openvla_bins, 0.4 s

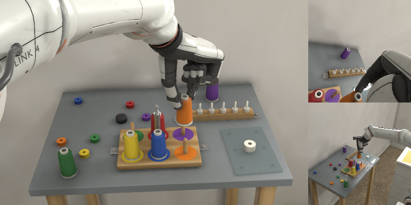R 70 -13 855, 6 81 58, 66 -46 59, 12, tips 22 42 177, 22 88 178, 9 64 89, -14 61 79, -31 59 72. Camera 627, -5 -83 -55

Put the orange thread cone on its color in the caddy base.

128 153 123 128 128 128 0 128 128 128 128 128 128 128 128 128 128 128 128 128 128 128
